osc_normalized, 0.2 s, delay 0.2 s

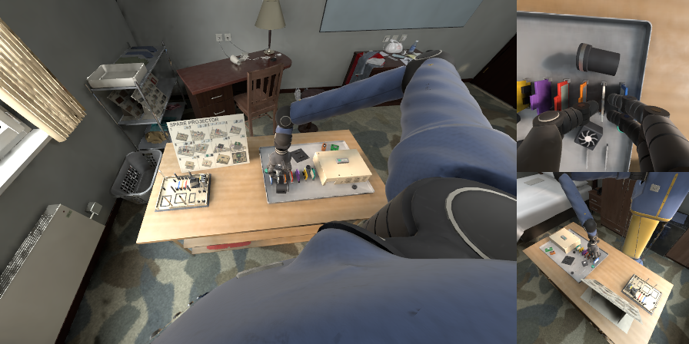R 597 -388 866, 0 0 -100, 32 95 0, 14, tips 0 -19 176, 15 18 178, -15 17 178. Base. Head -26 53. Camera 123 -40 1646, 54 -26 -80, -43 -90 0

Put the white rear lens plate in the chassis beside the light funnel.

[0.000, 0.000, 0.000, 0.000, 0.000, 0.000, 0.94, 0.000, 0.007, -0.004, 0.000, 0.000, 0.000, 0.000, -0.006, 0.001, 0.000, 0.000, 0.000, 0.000, 0.000]
